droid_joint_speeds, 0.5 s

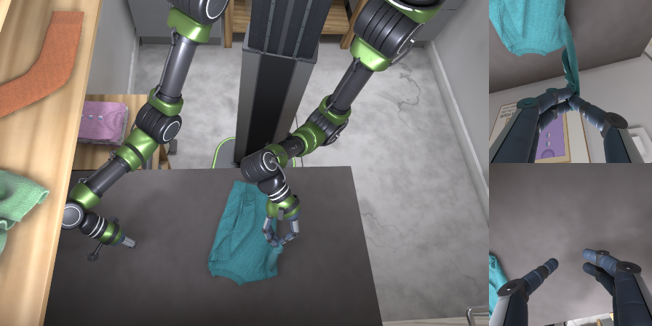R joints 27 27 68 46 -106 80, 583 -379 120, 2 11 -99, -15 -98 -11, 36, tips 0 -27 146, 12 26 147, -12 26 147. L joints -37 4 117 -65 -106 -75, 522 86 267, 60 11 -79, 7 98 19, 0, tips 0 6 143, 12 -6 145, -12 -6 145. Torso joints 721. Base. Camera 734 -39 1186, -42 -1 -91, -17 98 7

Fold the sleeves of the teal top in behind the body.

[0.00, 0.00, 0.00, 0.00, 0.00, 0.00, 0.72, 0.000, 0.000, 0.000, 0.000, 0.000, 0.000, 0.000, 0.000, 0.000, -0.01, 0.01, 0.00, -0.01, -0.01, -0.01, 1.00, 0.000, 0.000, 0.000, 0.000, 0.000, 0.000, 0.000, 0.000, 0.000, 0.000, 0.000, 0.000, 0.000]
